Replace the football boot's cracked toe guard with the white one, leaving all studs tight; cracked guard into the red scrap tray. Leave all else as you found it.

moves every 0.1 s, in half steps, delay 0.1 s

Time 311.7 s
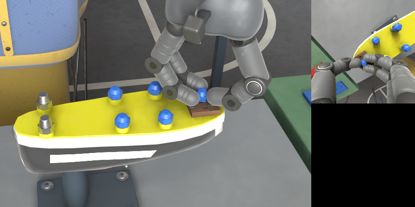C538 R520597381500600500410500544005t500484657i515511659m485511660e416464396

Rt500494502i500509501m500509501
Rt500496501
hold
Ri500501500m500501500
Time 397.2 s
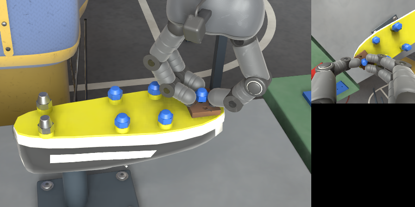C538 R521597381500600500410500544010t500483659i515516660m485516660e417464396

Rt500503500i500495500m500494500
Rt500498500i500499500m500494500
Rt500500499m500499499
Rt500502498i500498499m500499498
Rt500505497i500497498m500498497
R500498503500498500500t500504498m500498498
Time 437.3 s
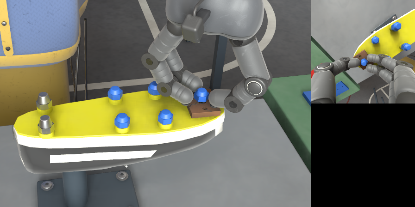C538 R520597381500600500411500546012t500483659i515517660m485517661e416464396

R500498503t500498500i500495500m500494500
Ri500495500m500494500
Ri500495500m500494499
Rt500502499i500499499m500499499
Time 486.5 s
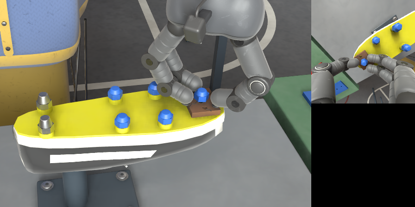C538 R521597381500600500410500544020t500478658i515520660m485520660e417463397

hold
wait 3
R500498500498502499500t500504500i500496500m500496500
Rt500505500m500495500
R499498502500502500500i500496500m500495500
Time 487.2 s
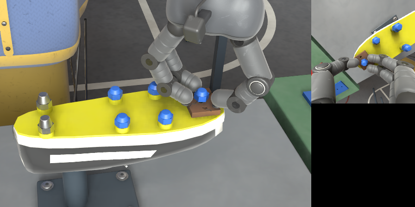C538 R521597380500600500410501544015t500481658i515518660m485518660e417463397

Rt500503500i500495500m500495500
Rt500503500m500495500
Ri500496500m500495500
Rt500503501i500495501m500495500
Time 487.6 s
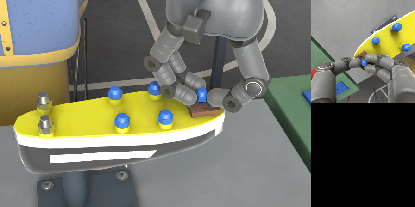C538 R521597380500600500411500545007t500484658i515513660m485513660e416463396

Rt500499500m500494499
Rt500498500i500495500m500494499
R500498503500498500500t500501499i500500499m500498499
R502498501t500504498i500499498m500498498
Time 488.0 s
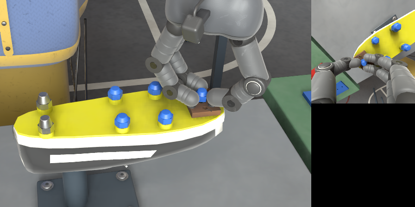C538 R520597381500600500410500544005t500483659i515510661m485511661e416463397

R502498501500498500500
Rt500501500i500499500m500499500
Rt500497501i500500501m500500501
Rt500496501i500502501m500501501
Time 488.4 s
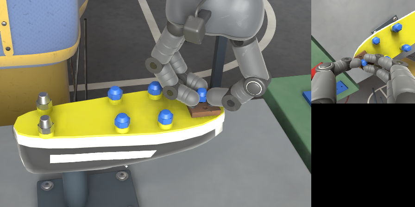C538 R521597381500600500410500544006t500484659i515511661m485512661e416463397

Rt500495500i500503500m500503500
Rt500495500i500504500m500504500
Rt500495500i500510500m500510499
Rt500499500i500508500m500510499
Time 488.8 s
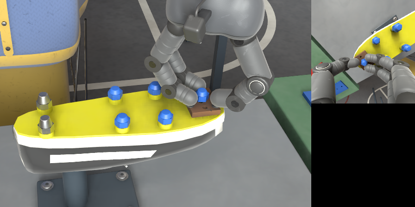C538 R521597381500600500410500544014t500478659i515514661m485515661e417463397

Rm500507499
Ri500501500m500501500
Ri500500499m500498500
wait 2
R499498502499504502500t500504500i500496500m500496500
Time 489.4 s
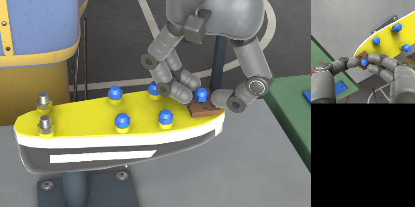C538 R521597381500600500410500544020t500478659i515521660m485521660e417463397

Rt500505500i500495500m500495500
R500498503500502500500i500495500m500495500
Rt500503500i500495500m500495500
Rt500503500i500495500m500495500
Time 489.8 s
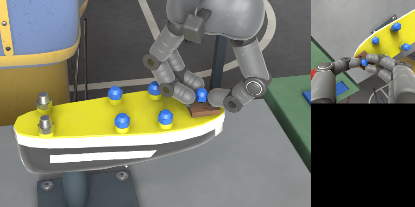C538 R521597381500600500411500545011t500483659i515516660m485516660e417463397

Rt500503500i500495500m500495500
Rt500499500i500495500m500495500
Ri500498500m500494499
Rt500501499m500499499
R500498500500498500500t500504498i500499499m500499498
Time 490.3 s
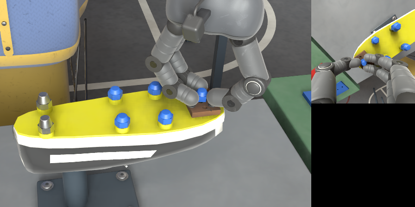C538 R520597381500600500411500545006t500483659i515511660m485511661e417463397

R502500501500496500500t500506497i500497498m500498498
Rt500504498i500498498
R499498502t500499500i500499500m500499500
Rt500497501i500501501m500500501
Rt500496501i500503501m500502501
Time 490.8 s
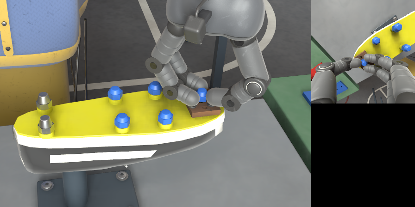C538 R520597381500600500410500544006t500483659i515511660m485512661e417463397

Rt500496500i500504500m500504500
Rt500495500i500505500m500505500
Rt500496500i500508500m500509500
Rt500498500m500509499
Rm500508499
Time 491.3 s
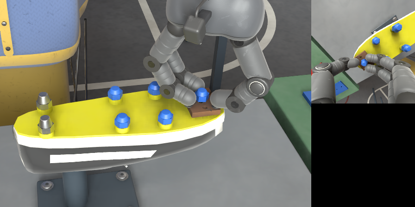C538 R521597380500600500410500544018t500478659i515518660m485518660e417463397

Rm500503500
Rm500499500
Rm500497500
R500496503
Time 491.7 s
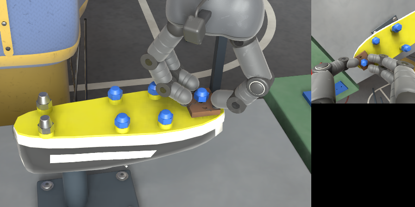C538 R520597380500600500410500544022t500478659i515521660m485523660e417463397

Rt500504500i500495500m500496500
R500498503500502500500t500505500m500495500
R500498503i500494499
Rt500503500i500494499m500495500
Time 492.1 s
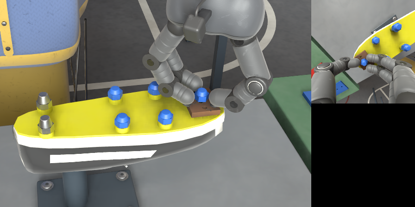C538 R521597381500600500410500544014t500481659i515517660m485518660e417463397

Rt500503500i500495500m500495500
Rt500503500i500495500m500495500
Rt500504500i500501500m500495500
Rt500499500i500501500m500495500
Rm500495500
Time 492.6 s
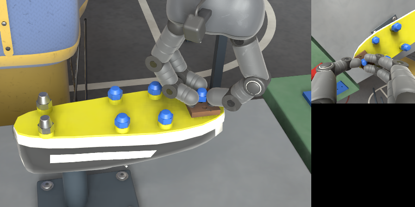C538 R521597381500600500410500545005t500485659i515513660m485512660e417463397

R499498502498498499500t500501499i500498499m500499499
R499498502t500504498i500497499
R500498503500498500500m500499499
Rt500501500i500500499m500499500
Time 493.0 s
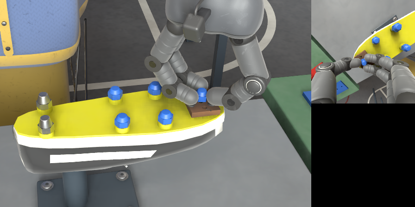C538 R521597381500600500410501544005t500485659i515512660m485511660e416463397

R499498502t500498500i500502500m500500501
Rt500496500i500503500m500502500
Rt500495500i500504500m500503500
Rt500495500i500505500m500505500
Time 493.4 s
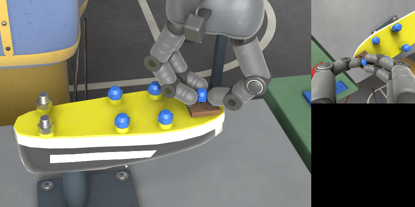C538 R521597381500600500410500543009t500482659i515514660m485512661e417463397

Rt500496500i500506500m500510500
Rt500498500m500508500
Rm500505500
Rm500501500
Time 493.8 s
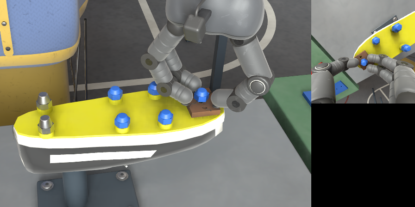C538 R521597381500600500410500543021t500478659i515521660m485521661e417463397

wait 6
R500498503500502500500
R500498503500504500500t500505500i500496500m500495500
Rt500506500i500495500m500494500
R500498500500502500500i500495500
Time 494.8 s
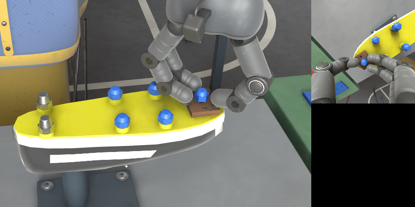C538 R521597381500600500411500545017t500480659i515519660m485519661e417463397

Rt500504500i500495500m500494499
R500498503t500503500i500495500m500494499
Rt500503500i500495500m500494500
Rt500499500i500495500m500495500
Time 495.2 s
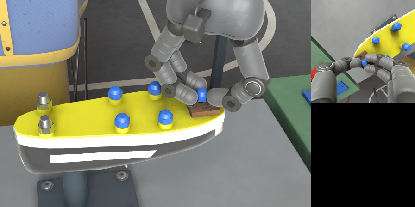C538 R521597381500600500411500545005t500485659i515512660m485512661e417464396

Ri500501500m500494500
Rt500502498i500499498m500499498
R502500501500498500500t500505497i500498498m500498497
R502498501500496500500i500497498
R499498502t500502499i500498499m500499499
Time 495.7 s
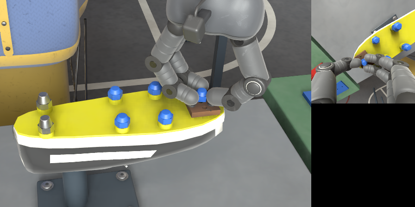C538 R521597381500600500410500544004t500485658i515512660m485511660e417464396

Rt500499500i500499500m500499500
Rt500498500i500501500m500500501
Rt500497500i500503500m500502500
Rt500496500i500504500m500504500
Rt500495500i500505500m500505500
Ri500506500m500510500
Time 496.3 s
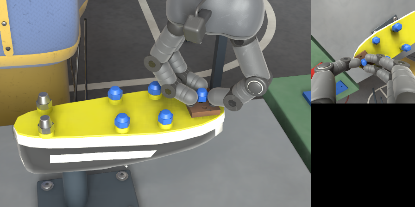C538 R521597381500600500410500544009t500482658i515514660m485513660e417463396

Rm500507500
Rm500504500
hold
hold
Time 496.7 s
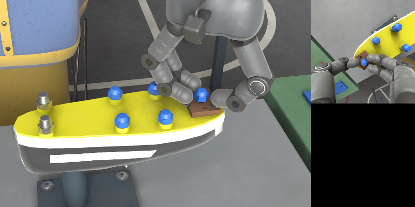C538 R521597381500600500410500544020t500478658i515520660m485521660e416463396

hold
R500498503499502502500t500505501i500496501m500496500
Rt500506500i500495500m500495499
Ri500495500m500495500
Rt500504500i500495500m500495500
Rt500503500i500495500m500495500
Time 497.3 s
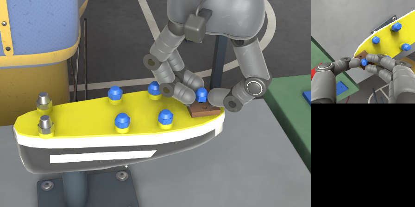C538 R521597381499600500410500545011t500483658i515516660m485517660e417463397

Rt500498500i500495500m500495500
Ri500499500m500495500
Rm500495500
Rt500501499i500499499m500499499
Rt500503499i500497499m500499499
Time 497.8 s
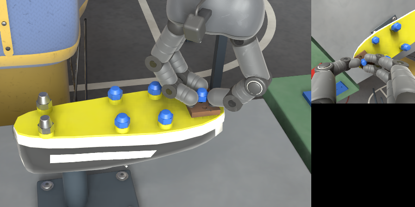C538 R521597381500600500410500544006t500483658i515512660m485511660e417463397

R502498501500498500500t500505498i500496498m500498498
hold
Rt500501499i500500499m500500499
Rt500496500i500505499m500506499
Rt500494501i500508500m500509500
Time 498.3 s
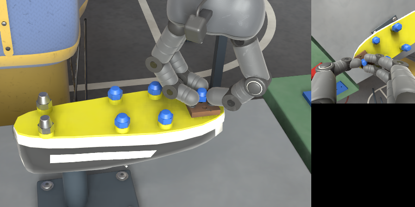C538 R521597381500600500410500544005t500484658i515512660m485512660e417463397

Rt500494501i500508500m500509500
hold
Rm500502500
hold
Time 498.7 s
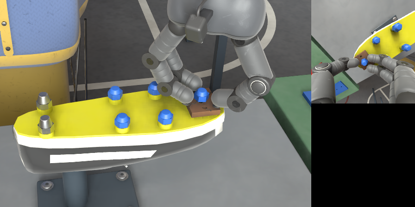C538 R521597381500600500410500544020t500478659i515521660m485521660e417463397

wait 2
R499498502
R497498500498502499500t500505500i500496500m500496500
Rt500506500i500495500m500495500
hold
Rt500504500i500495500m500495500
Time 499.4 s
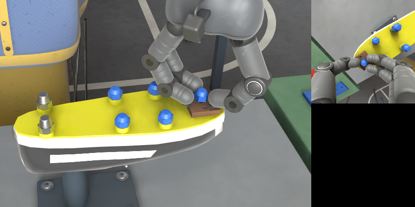C538 R520597380500600499410500544011t500483659i515517660m485517660e417463397

Rt500503500i500495500m500495500
Rt500498500i500495500m500495500
Ri500495500m500495500
Ri500495501m500495500
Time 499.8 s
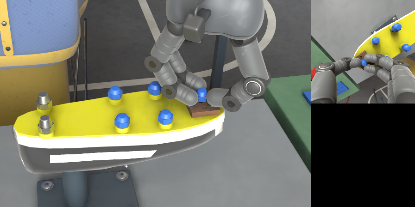C538 R520597380500600499410500544007t500483659i515512660m485513660e417463397

Ri500499500m500494500
Rt500502499m500499499
Rt500504498i500499498m500498498
R502498501500498500500t500506498i500497498m500497497
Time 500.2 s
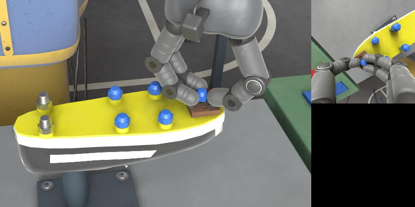C538 R520597381500600499410500544005t500483658i515510660m485511661e417463397

Rm500496497
Rt500501499i500499499m500498499
Rt500499500i500501500m500500501
Rt500497500i500502500m500502500
Rt500496500i500503500m500503500
Rt500495500i500504500m500504500
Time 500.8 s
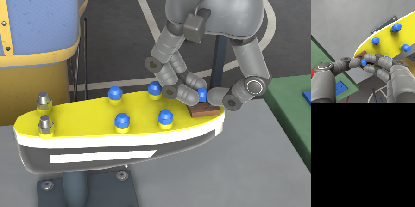C538 R520597381500600499410500544008t500482658i515512660m485513661e417463397

Rt500494500i500510500m500509500
Rt500498500i500508500m500509499
Rm500505499
hold
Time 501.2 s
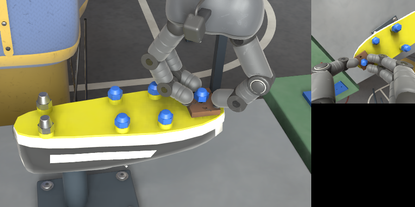C538 R520597381500600500410500544021t500478658i515521660m485522660e417463397

Rm500499500
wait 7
R500500503500502500500t500504500i500496500m500496500
Rt500505500i500495500m500495500
R500498503500502500500i500495500m500495500
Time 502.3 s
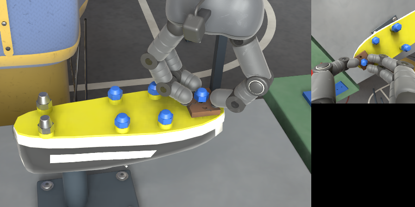C538 R521597381500600500410500544017t500480658i515519660m485519660e417463397

Rt500503500i500495500m500495500
Rt500503500i500495500m500495500
Ri500495500m500495500
Rt500499500i500495500m500495500
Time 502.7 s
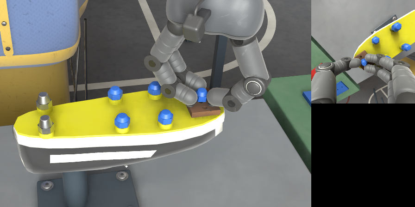C538 R521597381500600500411500545007t500484658i515513660m485513660e417463397

Rt500498500i500501500m500495500
Rt500500499i500499500m500499500
R500498500500498500500t500503499i500498499m500499499
Rt500505498i500496498m500498497
R500498503500498500500t500503499i500498499m500498498
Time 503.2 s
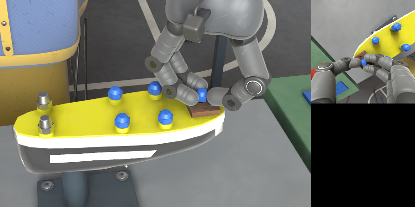C538 R521597381500600500410500544004t500484658i515511660m485511660e417463397

R500498503500498500500t500499500i500500499m500499500
Rt500498500i500502500m500501501
Rt500496500i500503500m500502500
Rt500495500i500504500m500504500
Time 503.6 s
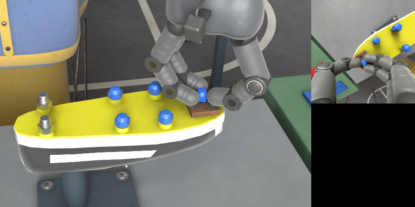C538 R521597381500600500410500543007t500483658i515512660m485512661e417463397

Rt500495500i500505500m500505500
Ri500508500m500510500
R499498502i500506500m500507499
Ri500503500m500504499
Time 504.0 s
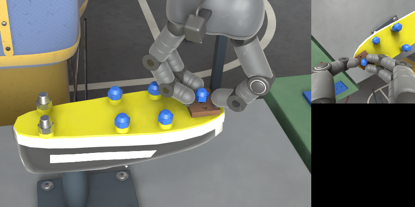C538 R521597381500600500410500543019t500478658i515519660m485519660e417463397

Rt500500501
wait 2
R499498502500502500500
R499498502500504500500t500505500i500496500m500496501
Ri500495500
